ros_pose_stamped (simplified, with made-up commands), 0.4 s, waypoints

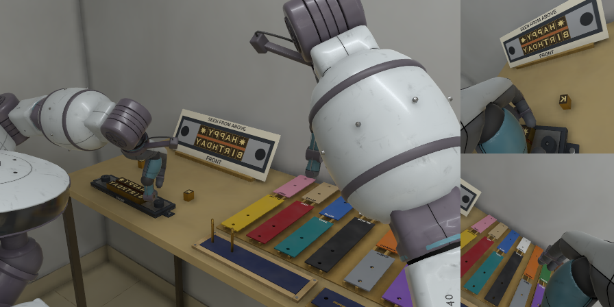R 650 -320 287, 0 0 -100, 100 0 0, 119, tips 21 -14 152, 30 130 154, 6 130 155. L 660 157 50, 1 2 -100, -82 -58 -2, 21, tips 24 -29 133, 25 -85 135, 8 -54 93. Base. Camera 24 -617 562, 71 59 -38, 64 -77 1
right_pose: {position: {x: 0.6502, y: -0.3202, z: 0.2869}, orientation: {x: 0.707, y: 0.707, z: 0.000, w: 0.001}}
right_gripper: {position: 0.1190}
right_thumb: {thumb_x: 0.0213, thumb_y: -0.0136, thumb_z: 0.1519}
right_index: {index_x: 0.0299, index_y: 0.1296, index_z: 0.1536}
right_middle: {middle_x: 0.0057, middle_y: 0.1303, middle_z: 0.1545}
left_pose: {position: {x: 0.6596, y: 0.1565, z: 0.0503}, orientation: {x: -0.888, y: 0.459, z: -0.001, w: 0.012}}
left_gripper: {position: 0.0206}
left_thumb: {thumb_x: 0.0240, thumb_y: -0.0288, thumb_z: 0.1334}
left_index: {index_x: 0.0253, index_y: -0.0851, index_z: 0.1352}
left_middle: {middle_x: 0.0082, middle_y: -0.0545, middle_z: 0.0932}
base: {forward: 0.0000, left: 0.0000, turn_left: 0.000}

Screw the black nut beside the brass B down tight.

right_pose: {position: {x: 0.6506, y: -0.3203, z: 0.2865}, orientation: {x: 0.707, y: 0.707, z: 0.000, w: 0.000}}
right_thumb: {thumb_x: 0.0212, thumb_y: -0.0135, thumb_z: 0.1519}
left_pose: {position: {x: 0.6597, y: 0.1564, z: 0.0413}, orientation: {x: -0.888, y: 0.460, z: 0.000, w: 0.012}}
left_gripper: {position: 0.0179}
left_thumb: {thumb_x: 0.0240, thumb_y: -0.0308, thumb_z: 0.1334}
left_index: {index_x: 0.0255, index_y: -0.0849, index_z: 0.1348}
left_middle: {middle_x: 0.0092, middle_y: -0.0545, middle_z: 0.0932}
base: {forward: 0.0001, left: -0.0001, turn_left: 0.000}
